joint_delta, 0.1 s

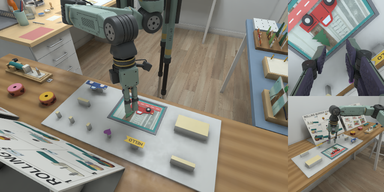R joints 66 102 -79 108 -79 88 -72, 716 -75 79, 15 5 -99, 90 42 15, 32. Torso joints 577. Base. Camera 1110 -30 496, -72 1 -69, 0 100 2

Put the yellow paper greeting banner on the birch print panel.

R486507498485483475590500 B500500500
